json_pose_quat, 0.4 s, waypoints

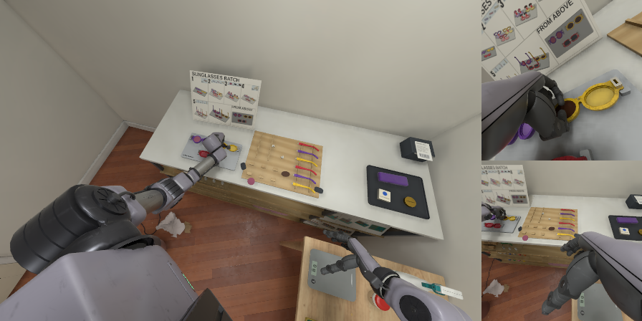R 365 -174 1145, -43 37 -82, 90 28 -34, 96, tips 15 -12 123, 26 105 124, 5 106 125, -16 106 122, -40 102 103. L 479 496 841, 0 0 -100, -75 -66 0, 1, tips 16 -35 108, 22 -58 109, 5 -43 72, -11 -40 65, -27 -38 58. Base. Head 46 65. Camera 203 43 1727, 29 30 -91, 71 -70 0
{"right": {"position": [0.365, -0.174, 1.145], "rotation": [0.297, -0.599, -0.743, -0.012], "gripper": 0.096, "thumb": [0.015, -0.012, 0.123], "index": [0.026, 0.105, 0.124], "middle": [0.005, 0.106, 0.125], "ring": [-0.016, 0.106, 0.122], "little": [-0.040, 0.102, 0.103]}, "left": {"position": [0.479, 0.496, 0.841], "rotation": [0.002, -0.910, 0.414, 0.000], "gripper": 0.001, "thumb": [0.016, -0.035, 0.108], "index": [0.022, -0.058, 0.109], "middle": [0.005, -0.043, 0.072], "ring": [-0.011, -0.040, 0.065], "little": [-0.027, -0.038, 0.058]}, "base": [0.000, 0.000, 0.000], "head": [0.794, 1.137]}

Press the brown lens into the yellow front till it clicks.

{"left": {"position": [0.479, 0.496, 0.844], "rotation": [0.001, -0.910, 0.414, 0.001], "gripper": 0.005, "thumb": [0.016, -0.032, 0.108], "index": [0.022, -0.063, 0.111], "middle": [0.005, -0.044, 0.074], "ring": [-0.011, -0.040, 0.066], "little": [-0.027, -0.038, 0.060]}}
